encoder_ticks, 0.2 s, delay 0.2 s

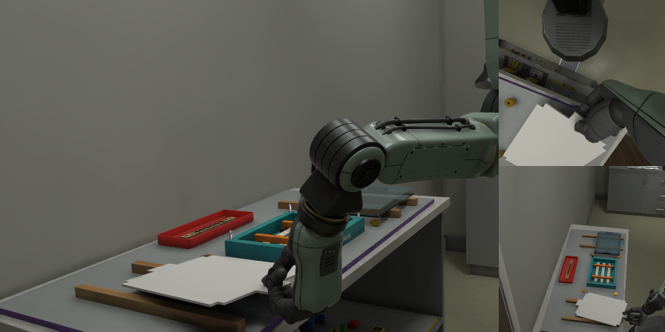R joints -44 -11 106 -28 -89 -101, 422 110 72, 74 -53 -41, -34 24 -91, 0, tips 19 47 147, 30 63 149, 8 64 148, -13 40 81. Torso joints 761. Base. Camera 271 879 370, 22 -96 -15, -97 -22 -6
1551,1925,3249,1730,1040,893,0,19,47,147,30,63,149,8,64,148,-13,40,81,761,0,0,2048

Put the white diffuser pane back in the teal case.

1484,1918,3230,1614,1043,962,0,28,94,120,25,39,136,6,42,135,-13,40,81,762,0,0,2048
